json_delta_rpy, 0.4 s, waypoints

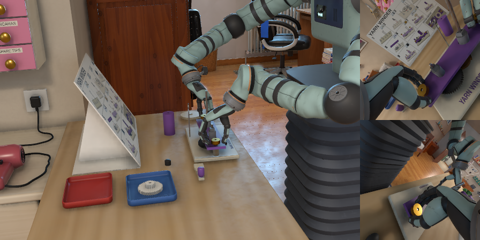R 437 -119 60, 0 -1 -100, -35 94 -1, 30, tips 12 18 104, 21 60 105, 6 61 105. L 441 97 59, 0 2 -100, -99 16 0, 31, tips 12 -17 104, 21 -61 106, 6 -61 105. Base. Camera 646 1211 529, -9 -94 -34, -99 11 -6

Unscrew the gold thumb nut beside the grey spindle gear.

{"right": {"position": {"x": -0.2, "y": 0.3, "z": 0.6}, "rotation": {"roll": 0.3, "pitch": -0.2, "yaw": -49.6}, "grip": 0.38, "thumb": {"thumb_x": 0.1, "thumb_y": 0.0, "thumb_z": 0.0}, "index": {"index_x": 0.0, "index_y": -0.2, "index_z": 0.0}, "middle": {"middle_x": 0.0, "middle_y": -0.5, "middle_z": -0.1}}, "left": {"position": {"x": -2.0, "y": 0.2, "z": 0.0}, "rotation": {"roll": -0.9, "pitch": 1.0, "yaw": -50.2}, "thumb": {"thumb_x": 0.0, "thumb_y": -0.6, "thumb_z": 0.0}, "index": {"index_x": -0.6, "index_y": -0.1, "index_z": 0.0}, "middle": {"middle_x": 0.0, "middle_y": -0.6, "middle_z": 0.0}}, "base": {"forward": -0.5, "left": 0.1, "turn_left": 0.0}}
